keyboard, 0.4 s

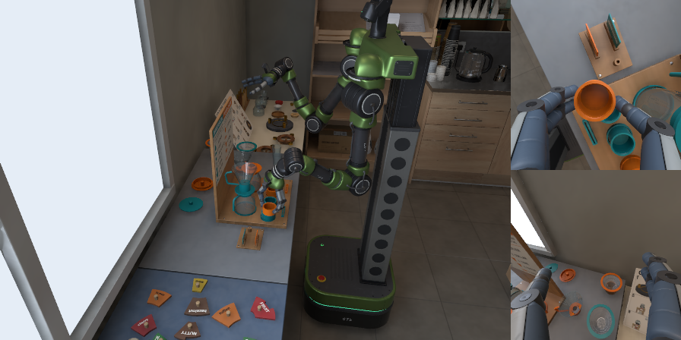R -38 678 1914, -91 34 -25, -27 0 96, 126, tips 0 -75 146, 12 74 147, -12 74 147. L 51 964 1294, -16 96 -21, -80 0 60, 48, tips 0 32 145, 12 -33 147, -12 -33 147. Base. Camera 1075, 0 52 85, 100 1 0

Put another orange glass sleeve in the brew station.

L> d16 w96 e4 x15
